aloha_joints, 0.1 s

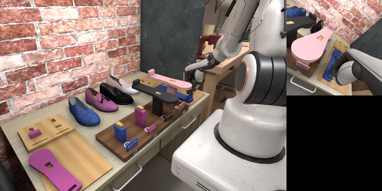R joints 60 21 128 66 37 -133, 400 -334 72, 0 1 -100, 100 -5 0, 0, tips 22 60 176, 34 75 178, 8 72 178, -14 58 86, -31 57 78. Torso joints 508. Base. Camera 28 453 495, 60 -64 -48, -73 -68 0
[1.039, 0.363, 2.239, 1.146, 0.639, -2.315, 0.00, 0.022, 0.060, 0.176, 0.034, 0.075, 0.178, 0.008, 0.072, 0.178, -0.014, 0.058, 0.086, -0.031, 0.057, 0.078, 0.508, 0.000, 0.000, 0.000]

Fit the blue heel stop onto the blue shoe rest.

[1.043, 0.378, 2.240, 1.171, 0.636, -2.347, 0.00, 0.022, 0.063, 0.175, 0.034, 0.074, 0.178, 0.008, 0.072, 0.177, -0.014, 0.058, 0.086, -0.030, 0.057, 0.078, 0.508, 0.000, 0.000, 0.000]
